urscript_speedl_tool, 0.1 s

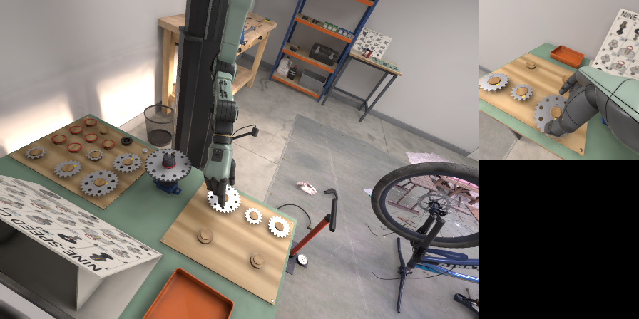R 115 587 449, 34 93 -11, -30 0 -95, 54, tips 20 6 150, 20 105 151, 8 53 88, -13 48 78. Base. Camera 637, 18 68 71, 97 -26 0

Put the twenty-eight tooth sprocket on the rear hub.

speedl(in_tool([0.000, 0.000, 0.000, 0.00, 0.00, 0.00]), a=5)
rq_move(116)
set_thumb([0.000, 0.000, 0.000])
set_index([0.000, 0.000, 0.000])
set_middle([0.000, 0.000, 0.000])
set_ring([0.000, 0.000, 0.000])
set_base([0.000, 0.000, 0.00])
